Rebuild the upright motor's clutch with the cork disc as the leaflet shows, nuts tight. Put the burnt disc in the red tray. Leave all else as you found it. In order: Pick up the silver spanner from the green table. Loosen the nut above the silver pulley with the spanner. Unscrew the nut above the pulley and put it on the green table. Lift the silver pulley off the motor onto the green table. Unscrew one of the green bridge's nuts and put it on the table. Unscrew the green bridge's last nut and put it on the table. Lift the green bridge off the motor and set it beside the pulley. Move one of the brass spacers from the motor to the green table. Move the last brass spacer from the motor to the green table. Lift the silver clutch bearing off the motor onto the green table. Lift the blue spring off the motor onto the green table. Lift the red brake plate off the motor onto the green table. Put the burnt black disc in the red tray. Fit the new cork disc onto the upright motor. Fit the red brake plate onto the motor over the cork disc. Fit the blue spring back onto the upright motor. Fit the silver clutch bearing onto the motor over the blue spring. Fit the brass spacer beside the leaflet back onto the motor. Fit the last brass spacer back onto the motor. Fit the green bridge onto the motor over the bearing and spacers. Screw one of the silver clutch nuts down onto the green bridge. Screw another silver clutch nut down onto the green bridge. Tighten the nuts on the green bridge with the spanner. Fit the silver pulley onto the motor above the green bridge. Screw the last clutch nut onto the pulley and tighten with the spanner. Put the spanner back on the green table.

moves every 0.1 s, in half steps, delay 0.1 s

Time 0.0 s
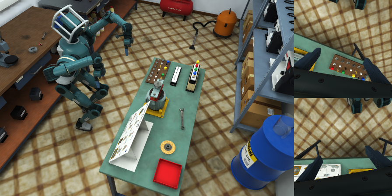C550 R424778524500600500514500599110e355735496 L470770609500600500514500599110e430730671

hold
R500496500 L500496500
R500484500e500484500 L500484500e500484500
R500470500e500468500 L500470500e500468500
R500456500e500458500 L500456500e500458500
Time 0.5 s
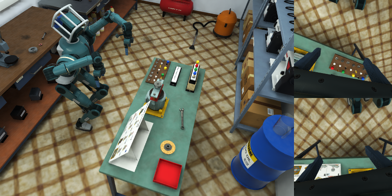C550 R424774524500600500514500599110e355732497 L470767609500600500514500599110e429726671

R500448500e501454502 L500448500e498456496
R500450500e499454503 L500450500e498456496
R500456500e500458500 L500456500e500458500
R500462500e500460500 L500462500e501460502
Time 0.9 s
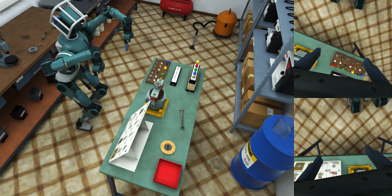C550 R424764524500600500514500599110e355722497 L470756609500600500514500599110e429717670

R500460500e500458500 L500460500e500458500
R500456500e500458500 L500456500e500458500
R500456500e500458500 L500456500e500458500
R500462500e500460500 L500462500e501460502
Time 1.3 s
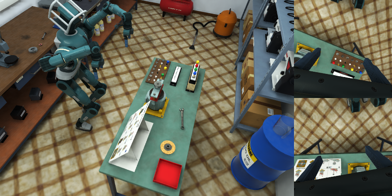C550 R424756523500600500514500599110e355715497 L470748609500600500514500599110e429710670

R500464500e500460500 L500464500e501460502
R500468500e501462497 L500468500e502460504
R500482500e500474496 L500482500e502472504
hold
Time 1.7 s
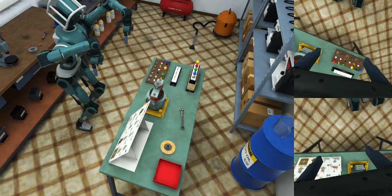C550 R424748524500600500514500599110e355706496 L470740609500600500514500599110e430700671

hold
hold
hold
hold
B501499500
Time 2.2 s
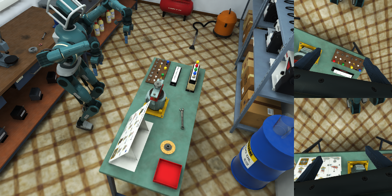C550 R424748523500600500514500599110e355706496 L470741609500600500514500599110e430700671

B503496499
B506492498
B508489497
B510487497
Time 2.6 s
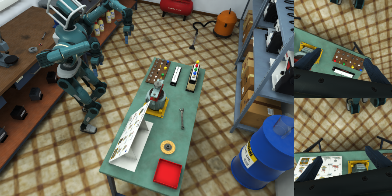C550 R425748521500600500515500599110e355706495 L471741606500600500514500599110e431700669

B512484496
B514481495
B516478494
B518476494
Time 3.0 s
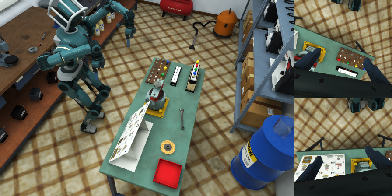C550 R428748510500600500516500599110e359706485 L476741595500600500515500599110e437700657

B520474493
B521472493
B523469492
B524467491
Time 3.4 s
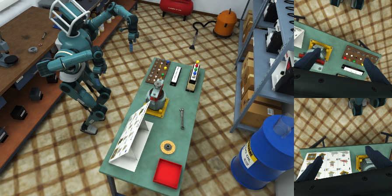C550 R433748498500600500518500598110e362706475 L482741581500600500517500599110e443700647

B526465491
B527464491
B527463491
B528462490
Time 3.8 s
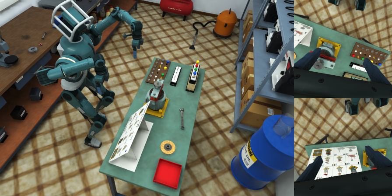C550 R438748479500600500521500598110e367706459 L490741561500600500520500598110e453700628

B529461490
B530460489
B530460490
B530460490
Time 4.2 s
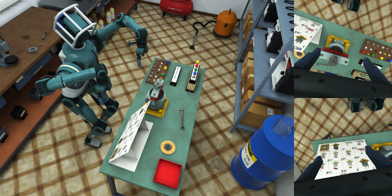C550 R444748458500600500524500597110e372706440 L498741538500600500523500597110e463700606

B529460490
B529460489
B529460490
B529461490
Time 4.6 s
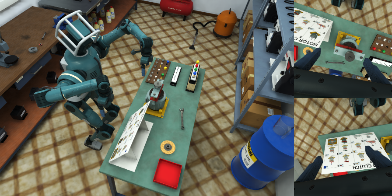C550 R450748433500600500527500596110e378706415 L507741512500600500526500596110e475700578

B528463490
B527464490
B526465491
B525466492
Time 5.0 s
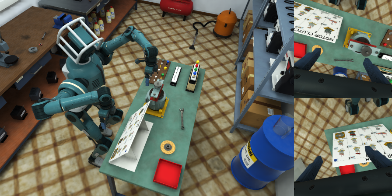C550 R454748415500600500529500596110e381706402 L512741492500600500529500596110e481700562

B524467492
B522470492
B520472493
B518475494
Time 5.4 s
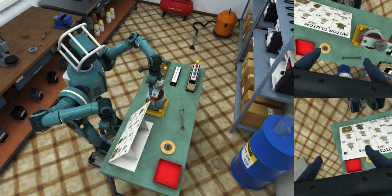C550 R457748396500600500532500595110e384706382 L518741472500600500531500595110e489700540

B517477494
B516480494
B513483495
B511486496
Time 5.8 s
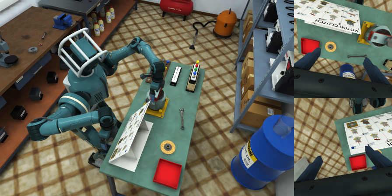C550 R459748386500600500533500594110e385706374 L521741460500600500533500594110e493700530

B509489497
B507491498
B504494499
hold
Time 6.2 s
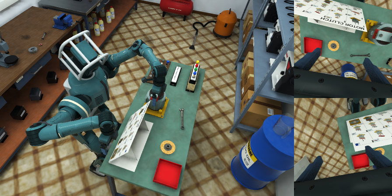C550 R460749379500600500534500594110e386706367 L522741454500600500534500594110e495700523

hold
hold
hold
hold
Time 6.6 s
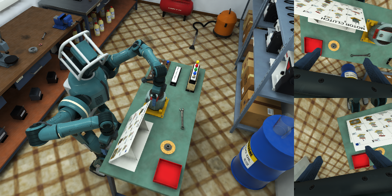C550 R459748380500600500534500594110e386706367 L522741454500600500533500594110e495700523

E504501
E524508
E554518
E585528
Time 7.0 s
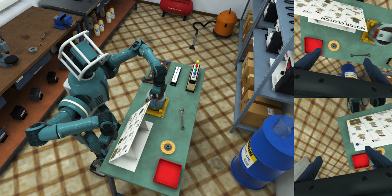C550 R459748380500600500534500594110e386706367 L522741454500600500534500594110e495700523

E604534
E603534
E581527
hold
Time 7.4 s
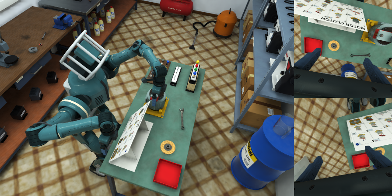C550 R459748380500600500534500594110e386706367 L522741454500600500534500594110e495700523

hold
hold
hold
hold
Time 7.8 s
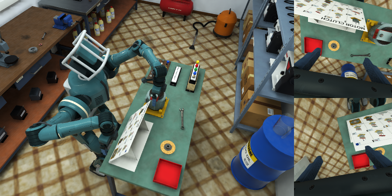C550 R459748380500600500534500594110e386706367 L522741454500600500534500594110e495700523

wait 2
L508502525
L519504554500498500500
L532506587500496500500
L540508605e511504589
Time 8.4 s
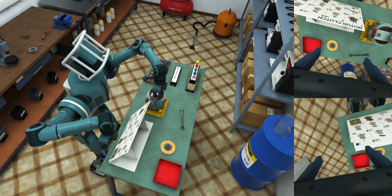C550 R459748379500600500534500594110e386706367 L524741459500600500533500594110e497700528

L543512614500496502500e505508596
L543514616e503514592
L543514616502496500500e498518589
L543512618502496500500e496522585
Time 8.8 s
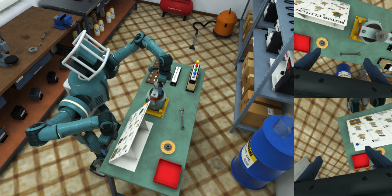C550 R459748380500600500534500594110e386706367 L533743482500600499530501595110e498702548

L541512615e493524577
L541514615500498500500e491526571
L543514614e488526563
L543512614500498500500e487526557
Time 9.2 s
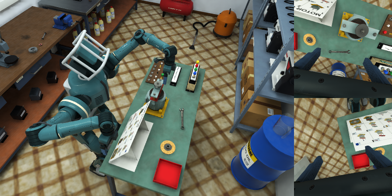C550 R459748380500600500534500594110e386706367 L542746508500600500528500596110e497707565

L540510607502496500500
L537510597
L529510572
L519506546
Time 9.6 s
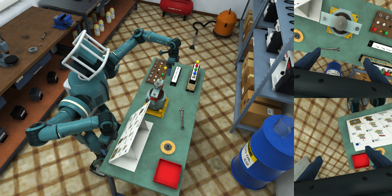C550 R459748380500600500534500594110e386706367 L551749531500600500527500596110e494713576

L510502521
L505500508500498500500
hold
hold
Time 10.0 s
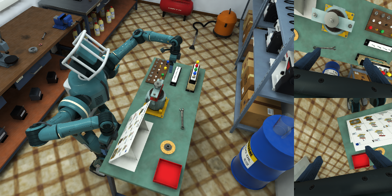C550 R459748380500600500534500594110e386706367 L554749537500600500526500597110e494714578

hold
R500500498500502500500
R497500494500504500500
R495498488500508498500
R493496485502514496500
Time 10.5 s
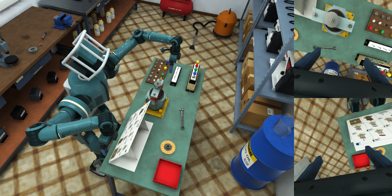C550 R459748379500600500536500593110e385706367 L554749537500600500526500597110e494714578

R490496479502520496500e482508498
R487498473502524496500e478508500
R485498469502528496500e474514498
R481498466503532494500e471522495
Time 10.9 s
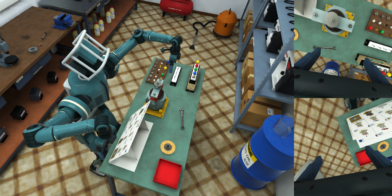C550 R457748375503600501548498588110e382708367 L554749537500600500526500597110e494714578

R478500462505536493500e469526495
R478504460505538493500e469528495
R478506460507542493500e469532493
R476510460509544493500e471536493
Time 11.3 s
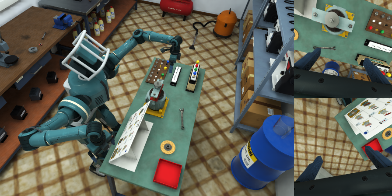C550 R453748367508600503569492572110e376713366 L554749537500600500526500597110e494715578

R476514460510546495500e473540493
R478518460512546497500
R482522464514548497500
R487526467516548496500e487550487
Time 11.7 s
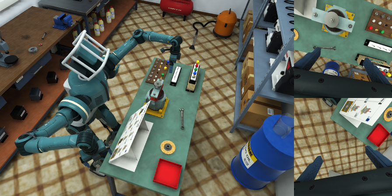C550 R448751358514599507588484544110e370722364 L554749537500600500526500597110e494715578

R491530471516546498500e493556485
R498534474516544500500e502556484
R506534479516544500500e507552485
R513534485516544502500e515550485
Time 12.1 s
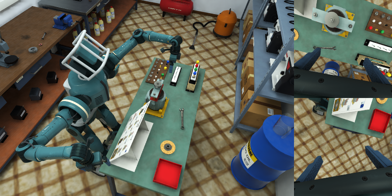C550 R446757352519597513597479509110e368733361 L554749537500600500526500597110e494714578

R517532488516540504500e523544484
R525530492517540506500e529540483
R532526497513538509500e536536482
R536524503511536511500e543532484
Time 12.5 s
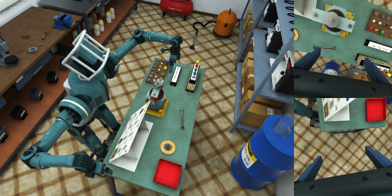C550 R450764349522596519596483476110e372743358 L554749537500600500526500597110e494714578

R543518506509534511500e547526485
R547512510507530509500e551514487 Le500496500
R550508515505528512500e553504489 Le500500498
R556502523505528512500e560498492
